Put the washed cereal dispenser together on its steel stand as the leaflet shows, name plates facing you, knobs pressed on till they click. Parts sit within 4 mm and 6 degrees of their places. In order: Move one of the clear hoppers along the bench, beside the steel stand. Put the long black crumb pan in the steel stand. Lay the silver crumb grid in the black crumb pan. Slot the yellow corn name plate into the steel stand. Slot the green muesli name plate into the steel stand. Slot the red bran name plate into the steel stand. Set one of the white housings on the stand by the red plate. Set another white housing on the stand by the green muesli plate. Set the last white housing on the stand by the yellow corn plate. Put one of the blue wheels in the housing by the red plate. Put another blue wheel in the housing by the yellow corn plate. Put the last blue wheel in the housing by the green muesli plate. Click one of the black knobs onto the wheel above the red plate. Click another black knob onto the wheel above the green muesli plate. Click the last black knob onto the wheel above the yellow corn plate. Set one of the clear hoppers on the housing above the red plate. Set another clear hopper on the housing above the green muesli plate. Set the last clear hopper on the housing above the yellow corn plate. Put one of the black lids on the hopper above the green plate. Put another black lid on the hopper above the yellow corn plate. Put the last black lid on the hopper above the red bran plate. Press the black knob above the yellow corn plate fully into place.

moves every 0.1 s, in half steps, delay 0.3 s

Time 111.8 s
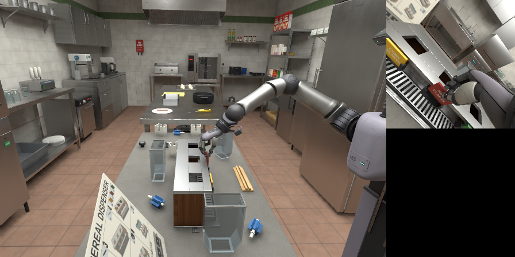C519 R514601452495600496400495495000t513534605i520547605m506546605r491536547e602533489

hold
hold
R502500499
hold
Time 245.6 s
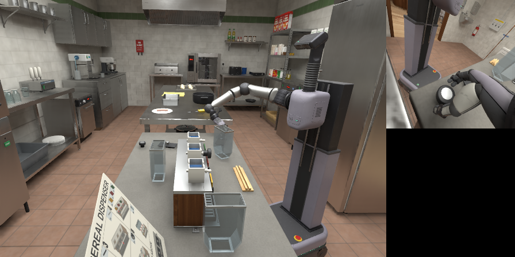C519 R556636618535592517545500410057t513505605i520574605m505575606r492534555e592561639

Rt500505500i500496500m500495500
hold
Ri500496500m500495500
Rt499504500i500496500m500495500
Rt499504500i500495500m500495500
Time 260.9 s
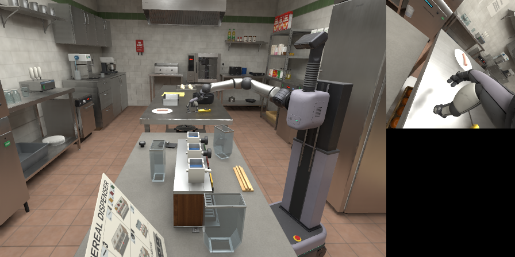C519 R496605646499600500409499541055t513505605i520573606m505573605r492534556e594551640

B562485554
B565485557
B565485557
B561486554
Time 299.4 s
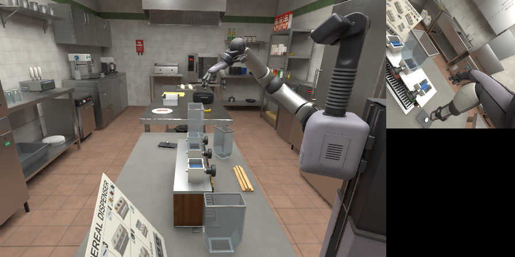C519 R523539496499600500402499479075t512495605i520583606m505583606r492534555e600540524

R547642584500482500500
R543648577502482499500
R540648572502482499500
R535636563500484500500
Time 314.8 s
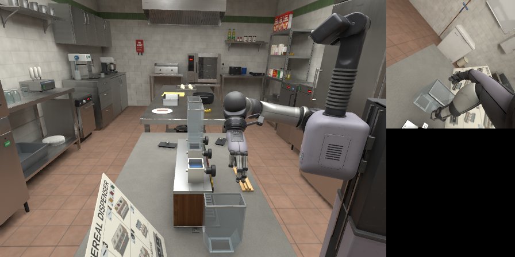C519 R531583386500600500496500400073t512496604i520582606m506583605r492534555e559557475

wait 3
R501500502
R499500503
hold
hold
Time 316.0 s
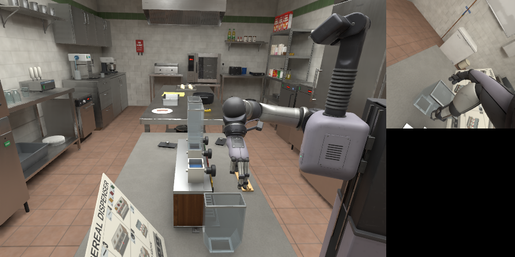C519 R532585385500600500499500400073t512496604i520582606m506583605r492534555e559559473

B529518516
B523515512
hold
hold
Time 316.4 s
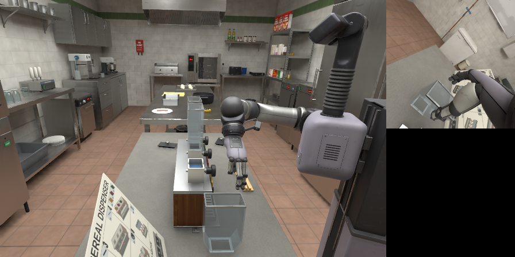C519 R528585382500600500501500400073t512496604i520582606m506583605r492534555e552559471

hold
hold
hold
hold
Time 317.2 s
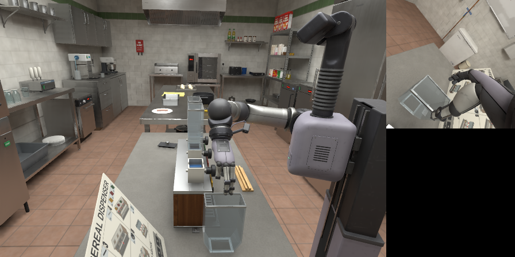C519 R521585378500600500503500400073t512496604i520582606m506583605r492534555e545559468

R500536493
R501538495
R503532498
R502520499
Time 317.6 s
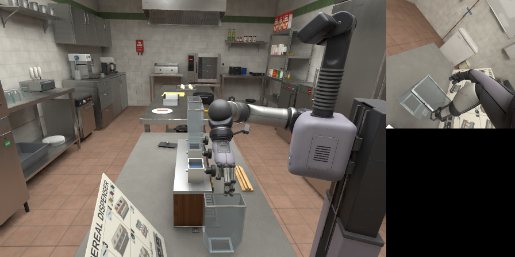C519 R521587378500600500503500400075t512495604i520584606m505583605r492534555e545560468

R502510499
hold
hold
hold
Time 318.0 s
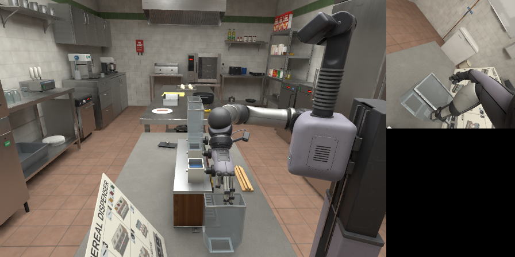C519 R521592377500600500503500400076t512495604i520584606m505583605r492534555e544562468

hold
R500518500500498500500
R500534500e499524503
R500548500
R500548500
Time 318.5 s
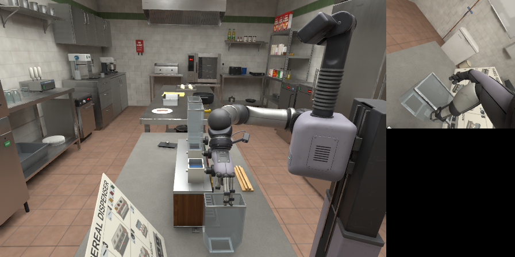C519 R521593377500600500503500400076t512495604i520584606m505583605r492534555e544562468

R500540500
R500530500
hold
hold
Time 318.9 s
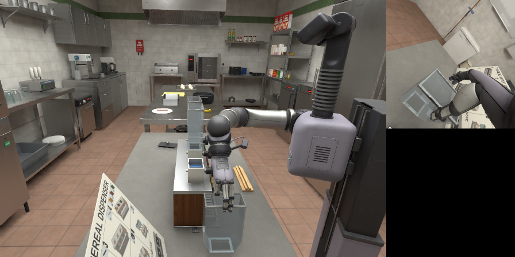C519 R521599377500600500504500400076t512495604i520584606m505583605r492534555e544566469

R502502499
hold
hold
hold
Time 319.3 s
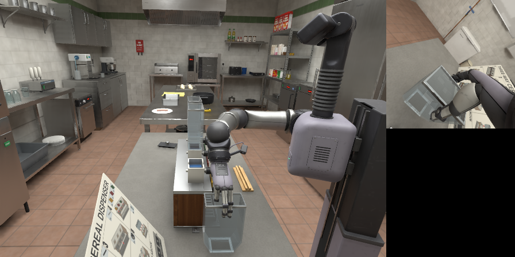C519 R521602377500600500504500400076t512495604i520584606m505583605r492534555e544567469

Rt500505500i500497500m500496500
Ri500496500m500495500
Rt500505500i500496500m500495500
Rt500505500i500497500m500495500
Rt500505500i500497500m500495500
Rt500505500i500497500m500495500
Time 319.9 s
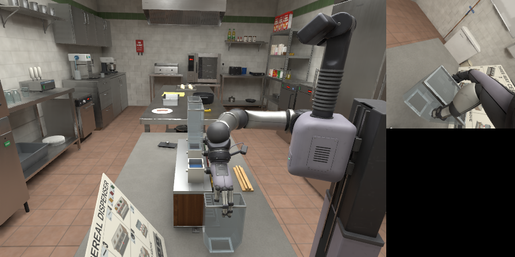C519 R521603377500600500504500400067t512500604i520580606m505579605r492534555e544567469

Rt500505500i500497500m500495500
Rt500505500i500497500m500498500
Rt500499500i500497500m501500500
Rt500499500i500497500
Ri500497500
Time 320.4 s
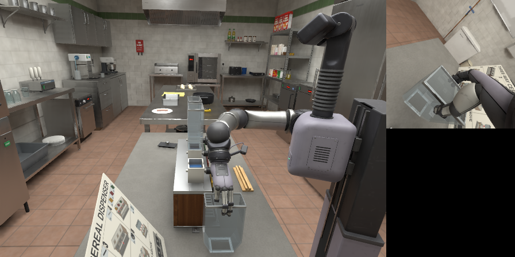C519 R521603377500600500504500400056t512506604i520575606m505574605r492534555e544567469

Ri500501500
Rt501515499i500496500m499493499r500500499
Rt502528496i499488499m499487497r500500497
Rt503536492i499482498m499482496
Ri499482498r500500498
Rt502536491i499480498m500480496r500500498
Rr500500498
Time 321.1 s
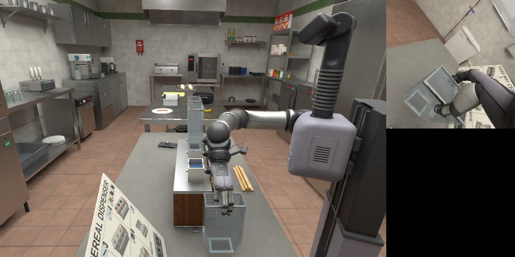C519 R521603377500600500504500400053t513508604i520573606m505573605r492534554e544567469

Rr500500498
hold
Rt503537490r500500498
R500488500
R502466499
R502440499498510501500r500501499e501468502
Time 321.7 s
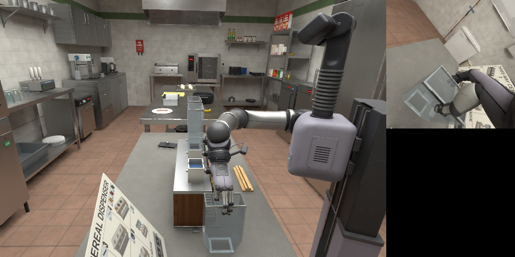C519 R521603377500600500504500400052t512508605i520572606m506572605r492534550e544567469

R502416499500524500500e503452501
R502392499500542500500e508432509
R502370499500560500500r500501499e514406504
R502350499500572500500e523386500
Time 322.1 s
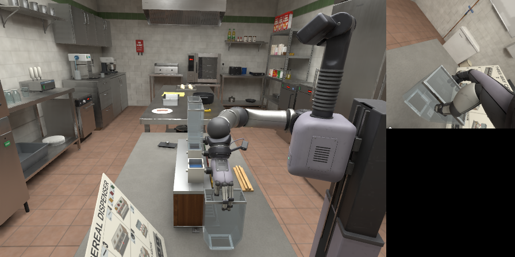C519 R521597377500600500501500400052t513508605i520572606m506572605r492535548e544565469

R504336500500580500500e534374491
R501332506498582501500e542374485
R496334514498582501500e551378479
R485346534498582501500e552394486
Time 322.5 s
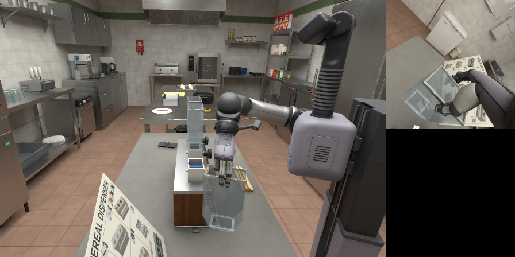C519 R521578377500600500470500404052t513508605i520572606m506572605r492536547e546552469

R471366561500580500500e551414500
R457396593500580500500
R443430620500580500500
R435460634500580500500
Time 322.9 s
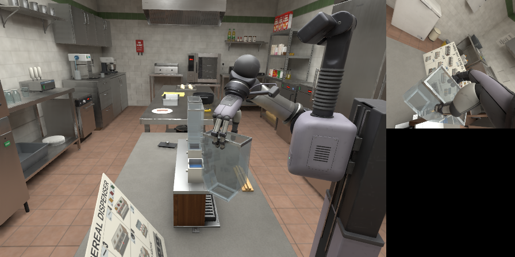C519 R520555379500600500436500423052t513508605i520572606m506572605r492536547e553533467

R431480638501580502500e526480552
R439492624501570502500e516490544
R451496601501558502500
R466502571500540500500
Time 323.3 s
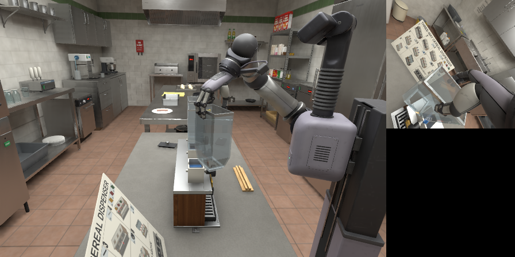C519 R510542398500600500407500462052t513508605i520572606m506572605r492536547e559524472

R479506543500524500500
R490518522500512500500
R497534506
R500540500
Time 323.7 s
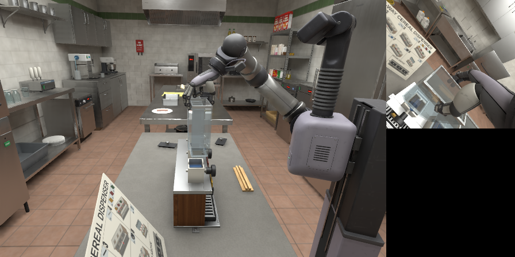C519 R503541413500600500400500491052t513508605i520572606m506572605r492536547e562523478

R502532499
R502518499
hold
R502502499
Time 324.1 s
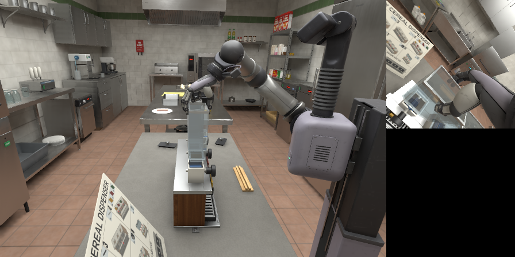C519 R502546416500600500400500496052t513508605i520572606m506572605r492536547e562524480

hold
hold
hold
hold
hold
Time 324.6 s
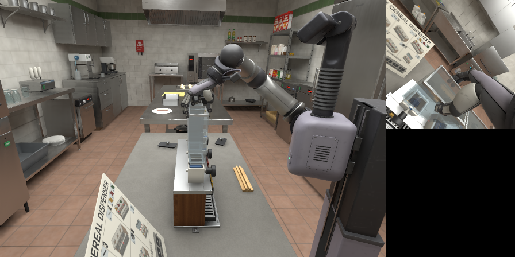C519 R502548416500600500400500496052t513508605i520572606m506572605r492536547e562524481

hold
hold
R502496496
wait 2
R502498499
hold
R502500499501502502500
R507504496506502506500
R512508493510502513500e503496498
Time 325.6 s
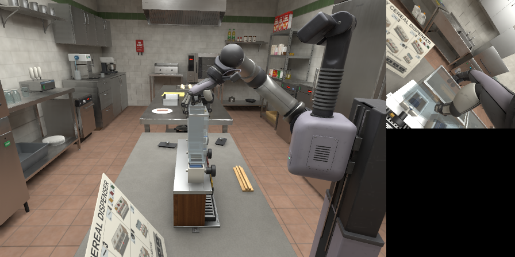C519 R502548416500600500400500496052t513508605i520572606m506572605r492536547e562524481

R516512491511502514500
R514514492509500511500
R514512489
R515508486
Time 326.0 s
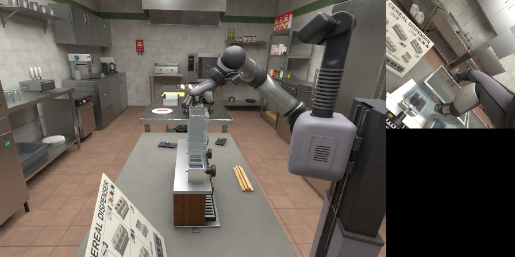C519 R502549415496600503400496497052t513508605i520572606m506572605r492536547e562524481

R515504486
hold
R504502495499500498500
R495504503497500495500
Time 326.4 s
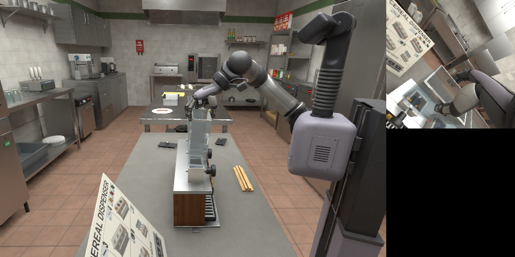C519 R504551414492600505400493496052t513508605i520572606m506572605r492536547e562523481

R486506508495500491500
R482506513493502488500
R482506513493502488500
R484506512
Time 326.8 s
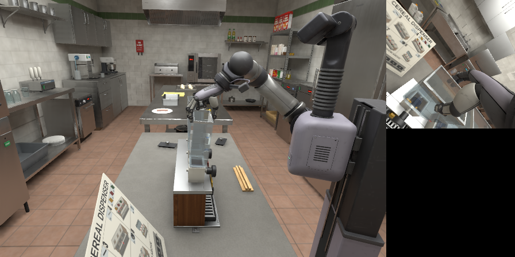C519 R505552413494600505400494496052t513508605i520572606m506572605r492536547e562523480

R491504508497500495500
hold
R498500501
hold
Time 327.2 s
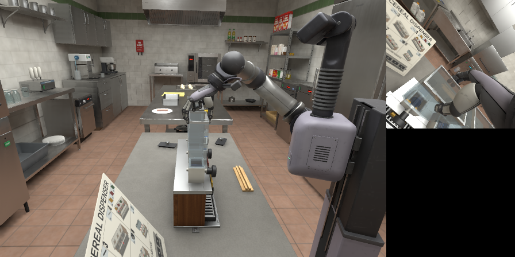C519 R502553415499600501400499497052t513508605i520572606m506572605r492536547e561525481

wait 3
Rt501528494i498485498m500485497
Rt500510500i499495500m500495500
Rt500499500i500501500m500501500
Rt500498500i500502500m500502500
Rt500498500i500503500m500503500
R502500499t500497500i500504500m500504500
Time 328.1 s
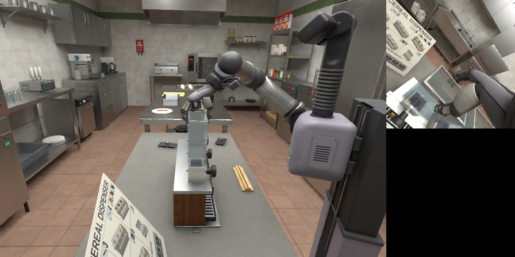C519 R501553416500600501400500497053t512506605i520573605m506573605r492536547e561526481

Rt500488499i500511500m500511500r500499504
Rt500491500i500508500m500508500
Rt500495500i500502500m499503500r500499505
Ri500498500r500499504
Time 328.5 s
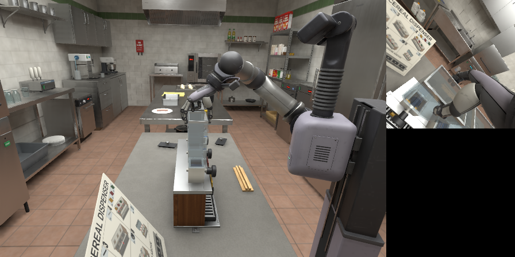C519 R501553416500600501400500497060t512504605i520576606m506576605r492536547e561526481

Rt500501500r500499504
Rt500501500
hold
hold
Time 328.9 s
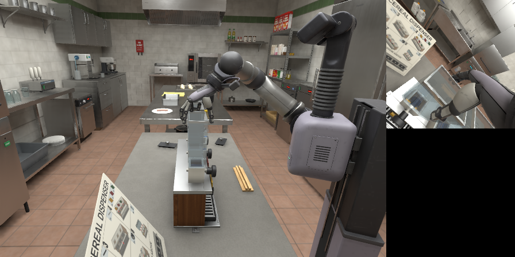C519 R501553416500600501400500497074t512495604i520582606m505583606r492534553e561526481

R502476499
R502450499e505490488
R502428499
R504422507500502500500
R510432536500504500500
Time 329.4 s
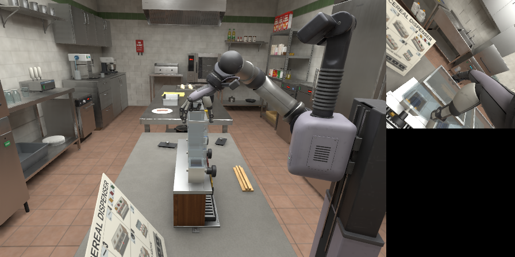C519 R501552416500600501400500497073t512496605i520582606m505582606r492534555e561525481

R519446572500506500500e527488547
R530464610500506500500e536500585
R536480632498508501500e544510606
R539492642500508500500e551518614
